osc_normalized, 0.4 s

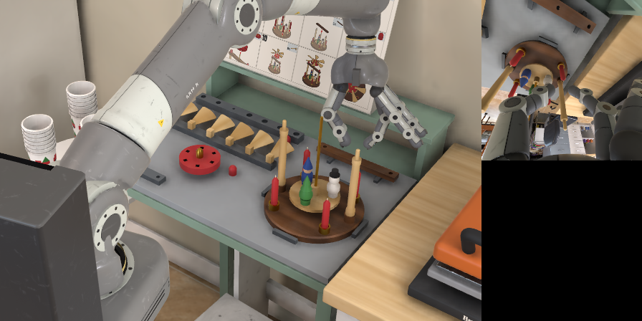R 679 -267 179, -28 -13 -95, 11 -99 10, 24, tips 0 -25 176, 30 125 157, 0 23 178, -30 120 161. Camera -658 -502 1095, 76 28 -59, 35 -94 2

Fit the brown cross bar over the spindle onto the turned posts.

[0.002, 0.001, 0.004, 0.000, 0.000, 0.000, 0.52, 0.000, -0.056, 0.025, 0.000, -0.031, 0.024, 0.000, 0.060, 0.019, 0.000, -0.011, 0.009]
